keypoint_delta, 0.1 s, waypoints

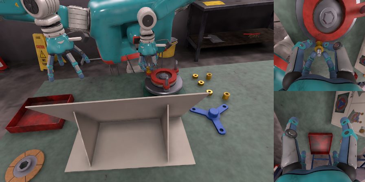R -266 266 465, 0 100 1, -67 1 -74, 126, tips 0 -73 123, 72 0 123, 0 72 123, -72 0 123. L 24 368 608, 0 100 1, 57 0 -82, 26, tips 0 19 123, 21 0 123, 0 -20 123, -21 0 123. Base. Camera 490, -6 64 76, 100 9 0

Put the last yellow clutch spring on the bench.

R501500500498501501500499499 L499510500496499507506499493t500495500i496500500m500505500r504500500 B500500500
